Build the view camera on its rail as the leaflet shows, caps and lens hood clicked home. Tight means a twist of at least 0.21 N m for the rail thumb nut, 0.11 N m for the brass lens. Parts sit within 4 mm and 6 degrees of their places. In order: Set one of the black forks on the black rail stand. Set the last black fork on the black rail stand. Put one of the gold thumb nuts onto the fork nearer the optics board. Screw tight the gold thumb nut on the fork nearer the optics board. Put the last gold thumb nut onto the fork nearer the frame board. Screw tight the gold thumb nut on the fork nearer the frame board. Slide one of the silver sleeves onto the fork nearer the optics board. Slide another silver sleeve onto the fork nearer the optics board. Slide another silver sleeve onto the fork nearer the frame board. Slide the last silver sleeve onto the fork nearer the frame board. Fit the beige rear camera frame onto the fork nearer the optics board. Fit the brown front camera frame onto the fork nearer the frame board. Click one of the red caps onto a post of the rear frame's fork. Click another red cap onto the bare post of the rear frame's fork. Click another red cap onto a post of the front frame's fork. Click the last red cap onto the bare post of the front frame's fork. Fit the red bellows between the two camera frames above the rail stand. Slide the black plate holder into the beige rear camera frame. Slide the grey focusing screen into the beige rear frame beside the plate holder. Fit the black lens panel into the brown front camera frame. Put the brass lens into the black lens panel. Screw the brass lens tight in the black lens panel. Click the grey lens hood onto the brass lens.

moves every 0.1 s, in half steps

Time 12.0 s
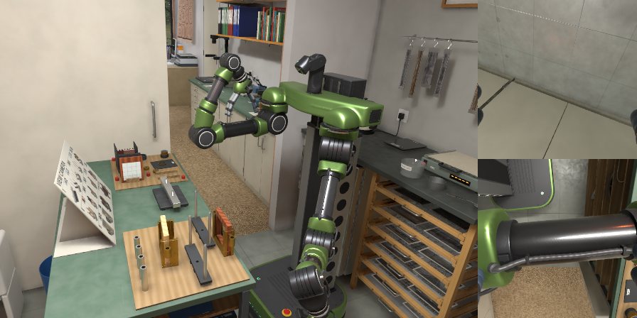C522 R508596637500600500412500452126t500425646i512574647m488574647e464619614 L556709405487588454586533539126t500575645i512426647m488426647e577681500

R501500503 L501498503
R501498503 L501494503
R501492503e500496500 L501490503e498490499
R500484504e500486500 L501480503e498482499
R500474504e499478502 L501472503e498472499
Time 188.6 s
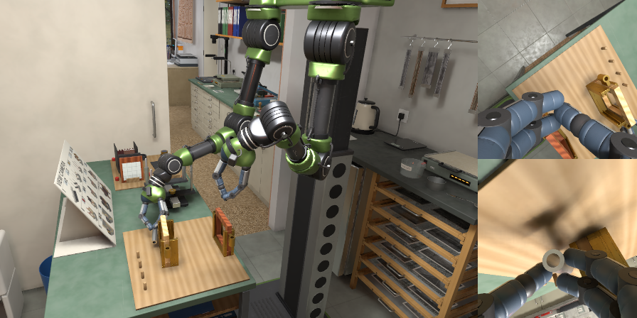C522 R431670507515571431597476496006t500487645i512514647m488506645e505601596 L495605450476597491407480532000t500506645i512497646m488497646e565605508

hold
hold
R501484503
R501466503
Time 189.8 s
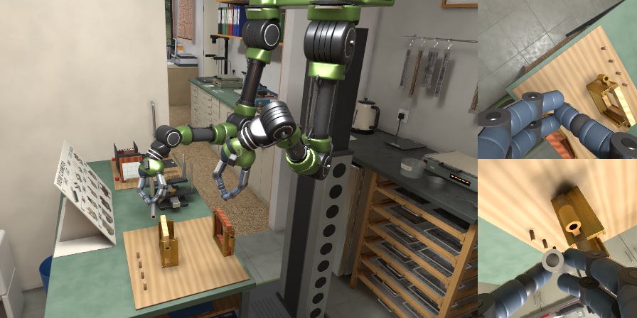C522 R431642508514577438597478495006t500487645i512514647m488507644e507602596 L495605450476597490407480532000t500506645i512497646m488497646e565604508

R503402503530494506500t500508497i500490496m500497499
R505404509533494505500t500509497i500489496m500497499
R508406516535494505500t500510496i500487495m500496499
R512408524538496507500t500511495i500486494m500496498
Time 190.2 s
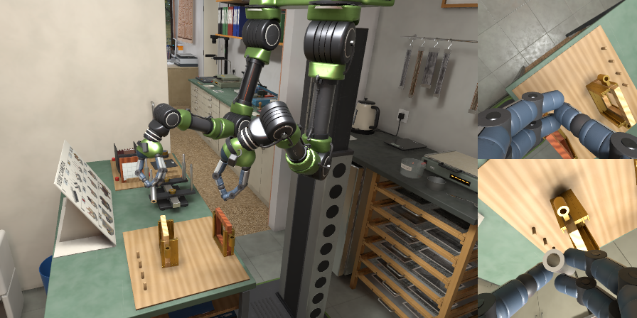C522 R431626509513588454598483495004t500488645i512514647m488503644e502599590 L495605450476597490407480532000t500506645i512497646m488497646e565604508

R516414535539494509500
R521422545541494510500i500485494m500498499
R526434558542494508500i500484494
R531446567544494509500
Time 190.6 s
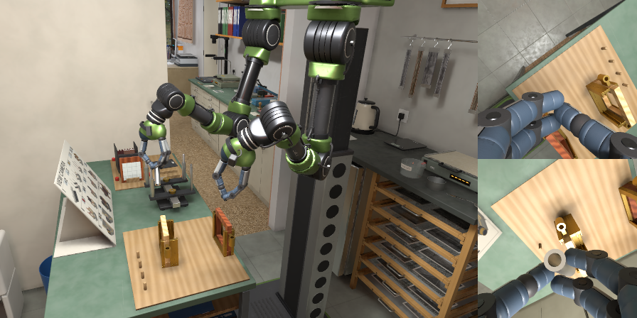C522 R434613516509597476599490494001t500489644i512514647m488501642e500597585 L495605450476597491407480532000t500506645i512497646m488497646e565604508

R535458574544494509500
R535470579543494511500
R535480583543494511500
R537490584543494511500
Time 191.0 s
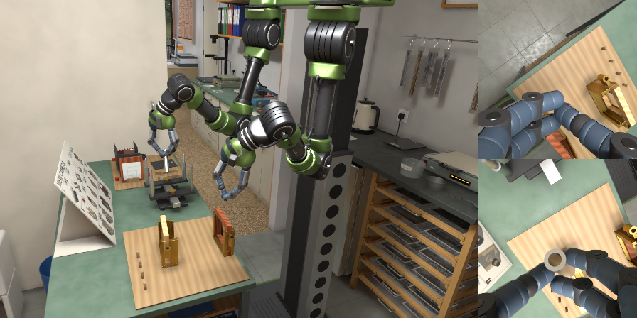C522 R440607529503600500600497496001t500489644i512515647m488501642e502598584 L495605450476597491407480532000t500506645i512497646m488497646e565604508

R536496586543494511500
R536500586543494511500
R538502587541494510500
R539504585539494511500
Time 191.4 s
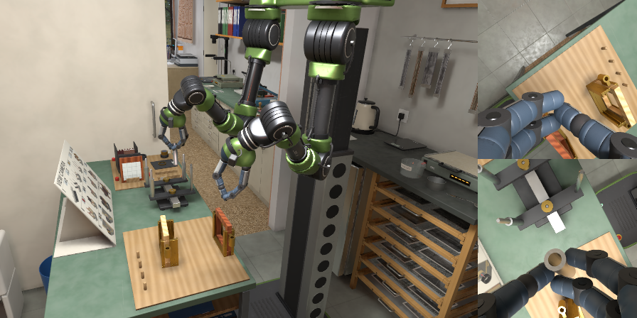C522 R445607544495597524600505499001t500489644i512515647m488501642e508601589 L495605450476597491407480532000t500506645i512497646m488497646e565605508

R539506585537494511500t500509497i500483493
R536508586532496511500
R536512586530496510500t500507498i500484494m500501501
R535520583529496509500t500503499i500488495m500504502
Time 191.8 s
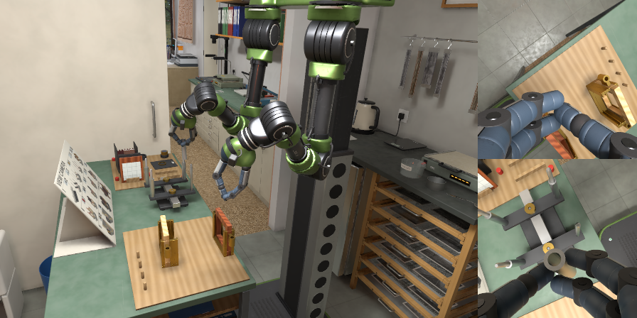C522 R451608559488590542599511504002t500488645i512514647m488501643e516603599 L495605450476597491407480532000t500506645i512497646m488497646e565604508

R534532576525496508500t500502500i500489496m500505503
R529544566521498506500m500504502
R521548545515498506500t500504499i500490496
R509546525t500505498
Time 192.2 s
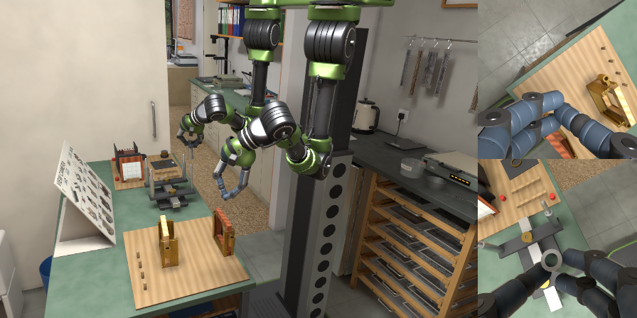C522 R456615570484583554599515507006t500486646i512513647m488505645e524605610 L495605450476597490407480532000t500506645i512497646m488497646e565604507

R504530510504500502500
R501516503
hold
R502500501500500500500
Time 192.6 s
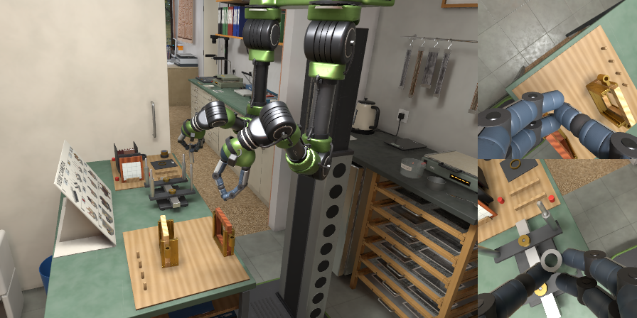C522 R456619571483582555599515507006t500486646i512513647m488505645e525604612 L495605450476597491407480532000t500506645i512497646m488497646e565604507

hold
hold
hold
R504506500501500503500
R505514498503500503500
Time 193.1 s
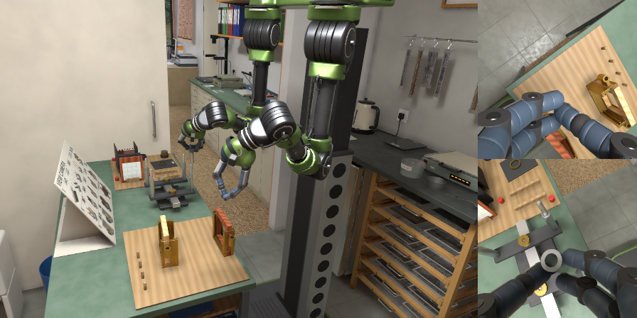C522 R456619571483582555599516507006t500486646i512513647m488505645e525604612 L495605450476597490407480532000t500506645i512497646m488497646e565604507

R505520498t500506498i500492497
R502526501
R501538503
R501556503t500507497i500491497m500499499
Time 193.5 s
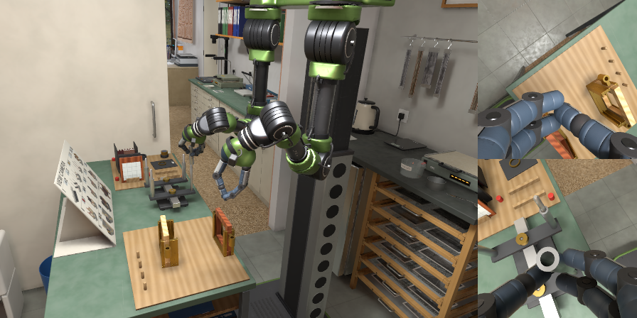C522 R457624571482581556598517508006t500486646i512513646m488505645e525604613 L495605450476597491407480532000t500506645i512497646m488497646e565604507

R501574503t500509497i500490497m500498499
R501588503t500510496i500489496m500497499
R500596504t500511496i500487495m500497499
R500598504t500511495i500486494m500496498
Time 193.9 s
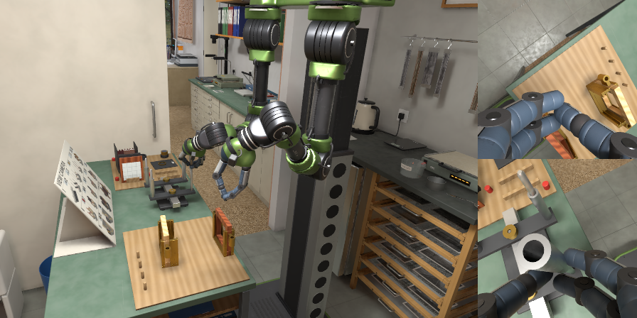C522 R457636571482580557598517508003t500488645i512514647m488503644e527604615 L495605450476597491407480532000t500506645i512497646m488497646e565605507

R503582503t500511495i500485493
R503564503i500484493
R504546502
R503532503
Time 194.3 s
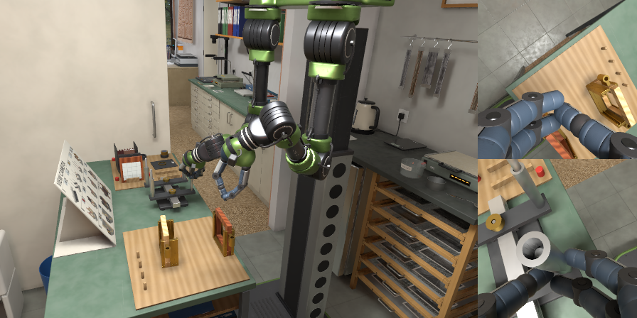C522 R456649571482581556598517508002t500488645i512514647m488500642e527604616 L495605450476597490407480532000t500506645i512497646m488497646e565605507

R503518503
R503508503
hold
hold
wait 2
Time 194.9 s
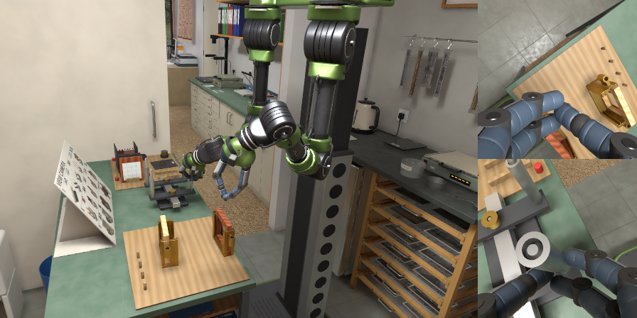C522 R456651571482581556598517508002t500488645i512514647m488500642e527604616 L495605450476597491407480532000t500506645i512497646m488497646e565604508

R503490503
R503478503
R503464503
R504456502
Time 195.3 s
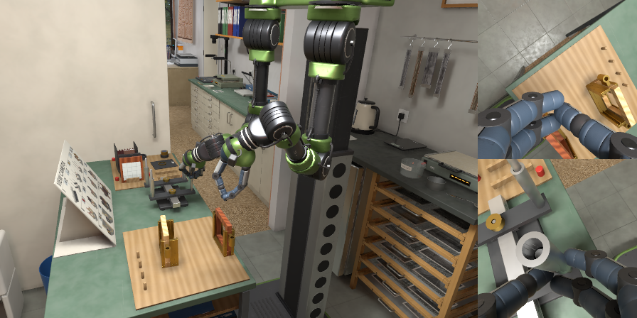C522 R456648571482581556598517508002t500488645i512514647m488500642e527604616 L495605450476597491407480532000t500506645i512497646m488497646e565605508

R504452502
R504452502
R503450503
R503452503
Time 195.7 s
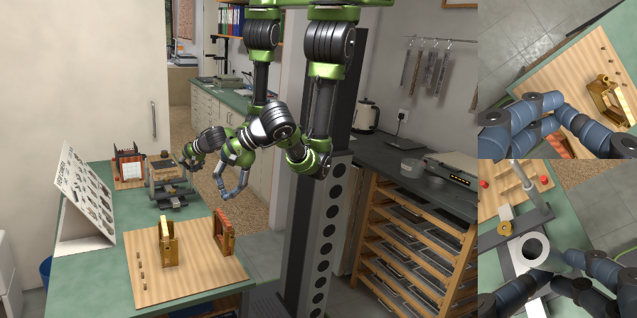C522 R457641571482581556598517508002t500488645i512514647m488500642e527604616 L495605450476597491407480532000t500506645i512497646m488497646e565605508

R503452503
R504450502
R504450502
R504450502
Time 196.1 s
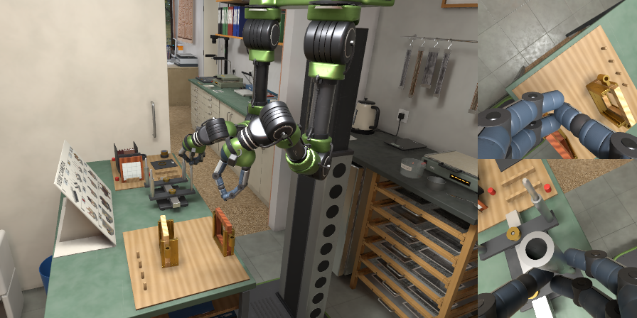C522 R457632571482581556598517508001t500488645i512514647m488500642e527604615 L495605450476597490407480532000t500506645i512497646m488497646e565604508

R501452503t500506498i500487494m500503501
R499454502t500502500i500489496m500505503
R499458502
R502464501i500490496
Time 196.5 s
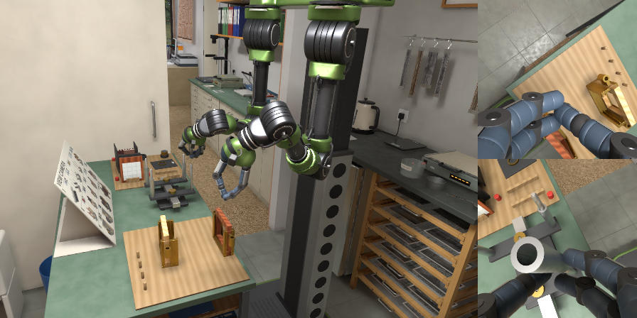C522 R457624571482581556598516508005t500486646i512513647m488504645e526604614 L495605450476597490407480532000t500506645i512497646m488497646e565604507

R502476501t500505498
hold
hold
hold
hold
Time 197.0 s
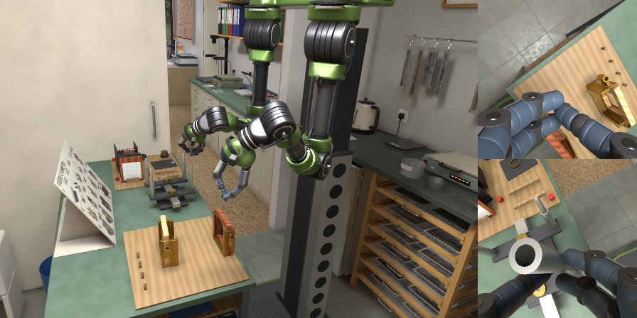C522 R457622571482581556598516508005t500486646i512513647m488505645e525604613 L495605450476597490407480532000t500506645i512497646m488497646e565604507

hold
R501510503497500501500
R501520503497500503500
R503532503493500506500
R503536503491500507500
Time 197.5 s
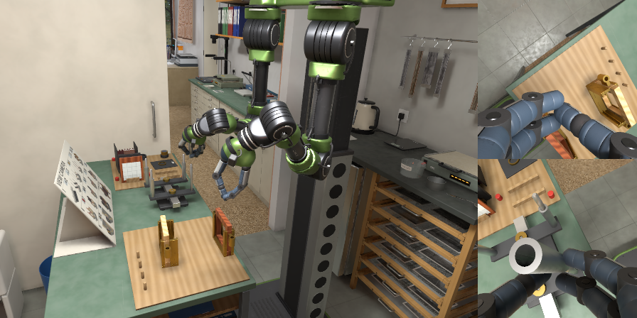C522 R457625571481581555598518507005t500486646i512513647m488505645e526604614 L495605450476597491407480532000t500506645i512497646m488497646e565604507

R503538503491500507500
R503536503
R501534503497500503500
R502532501
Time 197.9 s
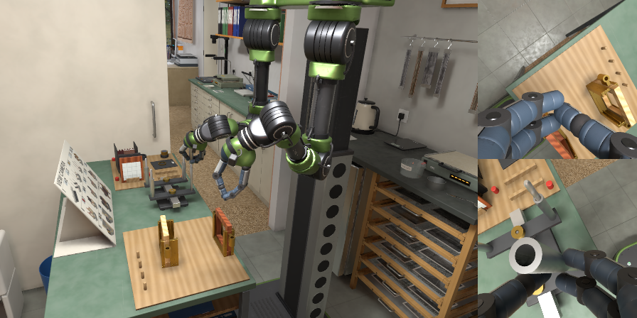C522 R457631571479583552598521506005t500486646i512513647m488505645e528604617 L495605450476597490407480532000t500506645i512497646m488497646e565604507

R502538501
R501552503t500506498i500491497m500500499
R501568503i500492497
R501584503
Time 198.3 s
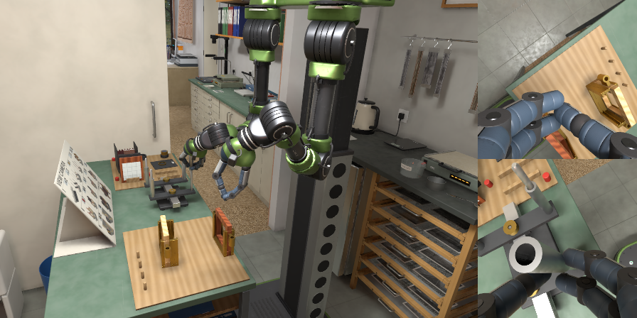C522 R457640571478583552597522507005t500486646i512513647m488505645e528604618 L495605450476597491407480532000t500506645i512497646m488497646e565604507

R501592503
R501594503t500507497i500490496
R501580503t500508497i500489496m500498500
R501564503t500509496i500488495m500497499
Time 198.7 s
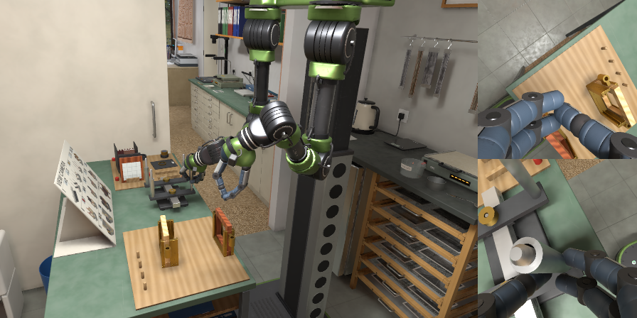C522 R457655571478583552597521507005t500487645i512513647m488505644e528604618 L495605450476597490407480532000t500506645i512497646m488497646e565604507

R503546503t500511496i500487495m500496499
R503532503t500512495i500486494m500496498
R503518503t500510496i500487495m500498499
Rt500511495i500486494m500498499
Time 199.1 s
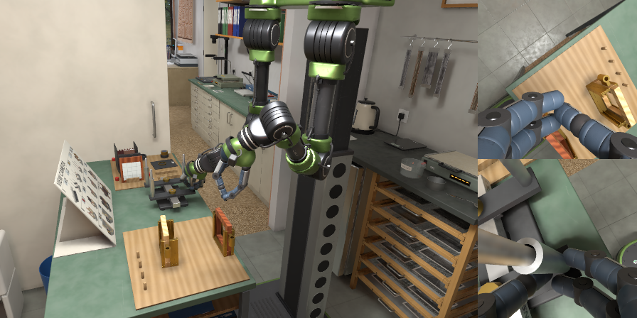C522 R457662571478583552597522506002t500487645i512513647m488501643e528604618 L495605450476597491407480532000t500506645i512497646m488497646e565604507

Ri500485494
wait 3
Rt500509497i500489496
Rt500503499i500496499
Rt500499500i500501500m500501500
Rt500498500i500502500m500503500
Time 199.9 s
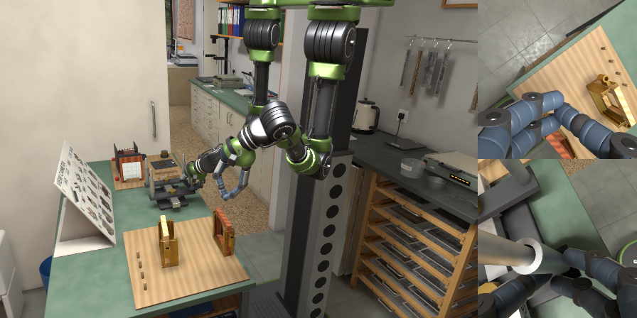C522 R457662571478583551597522507003t500486645i512514647m488500643e528604618 L495605450476597491407480532000t500506645i512497646m488497646e565604508

R501500503t500497500i500503500m500504501
Rt500496500i500504500m500505501
Rt500491500i500508500m500516503
Ri500506500m500518503
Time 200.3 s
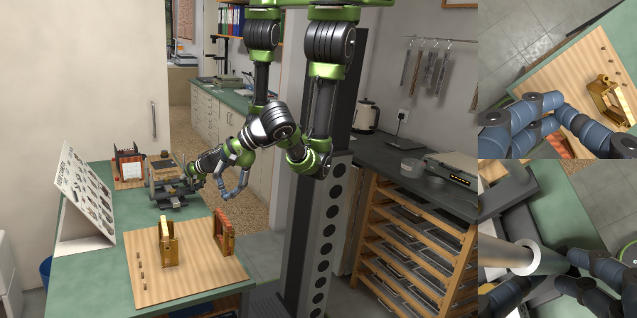C522 R457662571478583551597521506013t500481645i512518647m488505643e528604618 L495605450476597490407480532000t500506645i512497646m488497646e565605507

R502500501t500495500m500520503
Rt500499500m500510502
R503498499m500504501
R504488495
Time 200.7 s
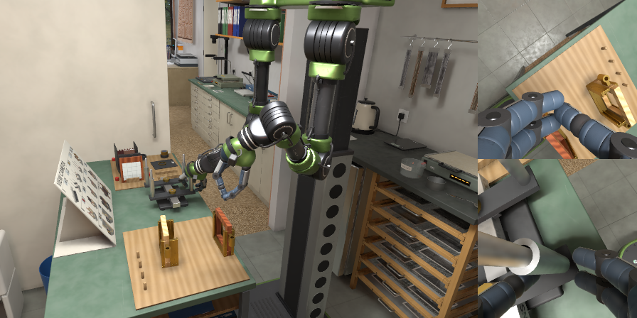C522 R457662571478583551597522506028t500476645i512522647m488522646e528604618 L495605450476597490407480532000t500506645i512497646m488497646e565604507

R506474485
R508458464496500498500m500499500
R508448438493498497500
R500444405487494495500
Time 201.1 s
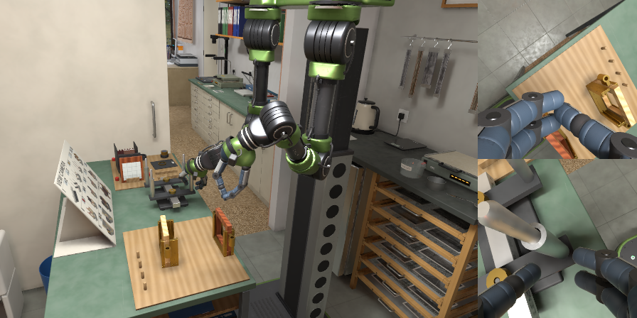C522 R458656566479584550598521506028t500477645i512522647m488522647e526604615 L495605450476597490407480532000t500506645i512497646m488497646e565604507

R492448376482490491500t500498500i500502500m500502500
R483452355476488486500
R478460347472486484500
R475464343469484481500
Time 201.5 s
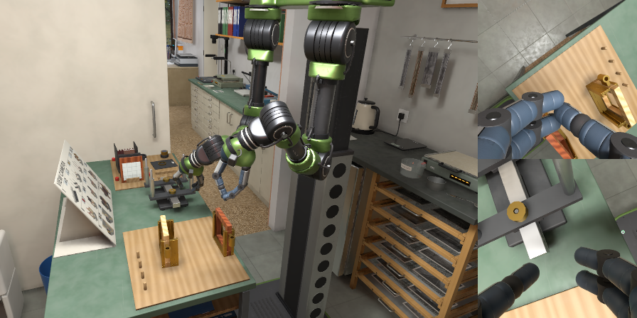C522 R455649543482591538598515510031t500475645i512524647m488524647e520604601 L495605450476597490407480532000t500506645i512497646m488497646e565604507

R474466345467482480500
R474466345465482479500
R474468347466482478500
R472470344468484478500
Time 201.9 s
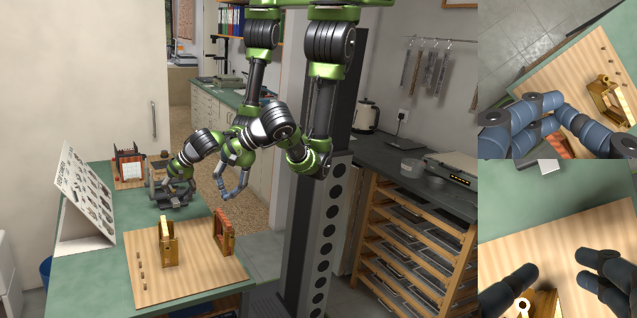C522 R451644515490598519598506519032t500475645i512524647m488524647e512600585 L495605450476597490407480532000t500506645i512497646m488497646e565604508

R472476346470484479500
R474484356474488483500
R478496373480490485500
R486510408487494490500
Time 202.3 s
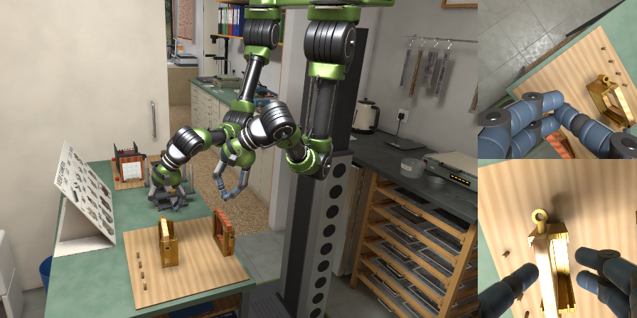C522 R447641489500600505597498526032t500475645i512524647m488524647e503592568 L495605450476597490407480532000t500506645i512497646m488497646e565604508

R492518445490496494500
R496516477
hold
hold
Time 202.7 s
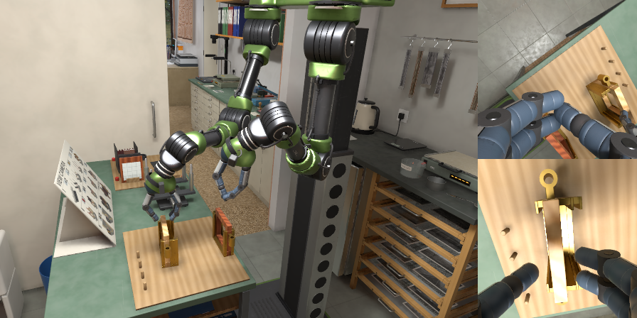C522 R446643482503600501596496528032t500475645i512524647m488524647e500588564 L495605450476597491407480532000t500506645i512497646m488497646e565605508

R501500503
hold
hold
hold
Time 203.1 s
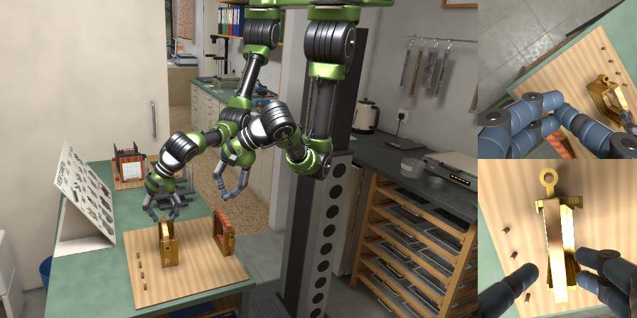C522 R446644482503600500596497528032t500475645i512524647m488524647e500588564 L495605450476597491407480532000t500506645i512497646m488497646e565604508

R501510503
R501522503502498501500
R501536503
R501540503
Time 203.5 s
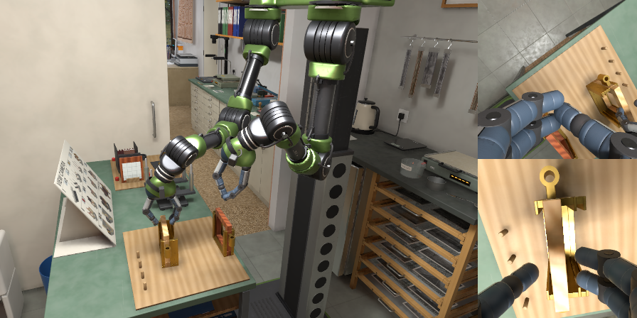C522 R446648482503600501596497529032t500475645i512524647m488524647e500588563 L495605450476597491407480532000t500506645i512497646m488497646e565605508

R503536503
R501528503t500504500i500495500m500495500
R501516503t500505500i500494500
Rt500505500m500495500
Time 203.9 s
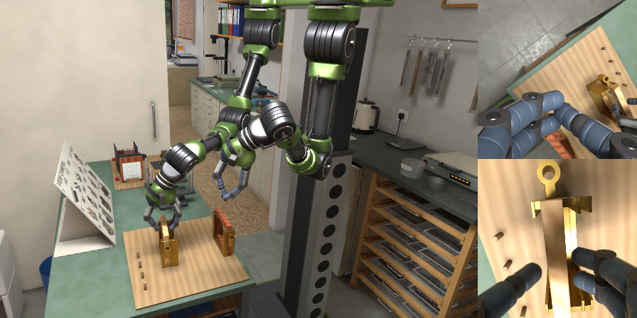C522 R446653481503600501596497529024t500478645i512520647m488520647e500588563 L495605450476597491407480532000t500506645i512497646m488497646e565604508

Rt500505500i500494500m500494500
Rt500505500i500494500m500494500
Rt500505500i500494500m500494500
Rt500505500i500494500m500494500
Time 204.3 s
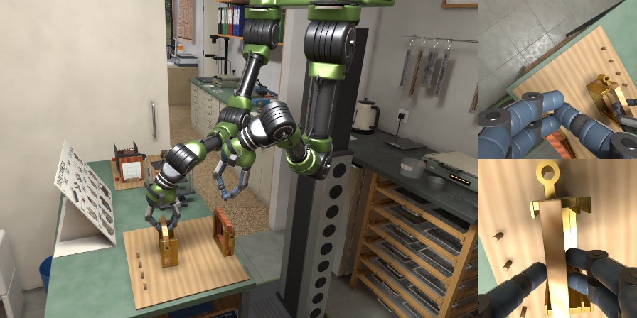C522 R446653482503600501596497529014t500483646i512515647m488515647e500588563 L495605450476597491407480532000t500506645i512497646m488497646e565604508

Rt500505500i500498500m500494500
R501500503t500504498i500496498m500497498
Rt500509496i500492496m500493496
Rt500514493i500487494m500489494
Rm500488495
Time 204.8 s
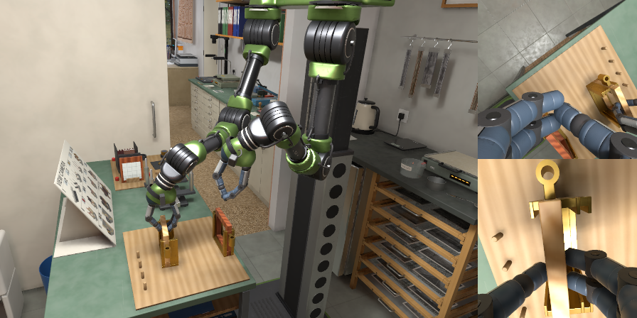C522 R446653482503600501596497529011t500485645i512513647m488513646e500588563 L495605450476597491407480532000t500506645i512497646m488497646e565605508

Rt500514494
hold
R501494503
R501484503
R501470503500504500500
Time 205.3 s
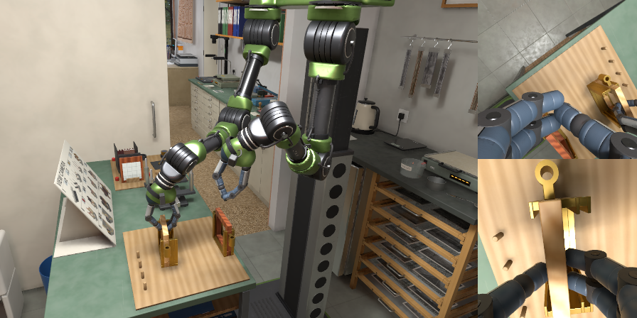C522 R446652481503600501596497529010t500486645i512513647m488513646e500588563 L495605450476597491407480532000t500506645i512497646m488497646e565605508

R501460507500518500500
R504452512500538500500
R506452517499558502500
R509454521501570503500
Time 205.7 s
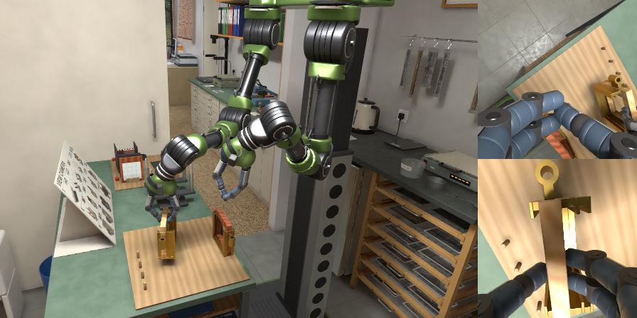C522 R446645483503600500600497506010t500486645i512513647m488513646e500587562 L495605450476597491407480532000t500506645i512497646m488497646e565605508

R507458525502578501500
R507462525502580501500
R505466526503582499500
R505468526504582500500
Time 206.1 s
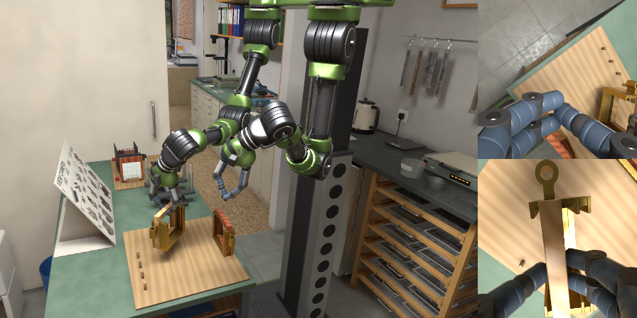C522 R447639487503600500594497466010t500486645i512513647m488513646e500585559 L495605450476597491407480532000t500506645i512497646m488497646e565605508

R505470524504582500500
R505472524500580500500
R507474525483572504500
R507476526465562512500
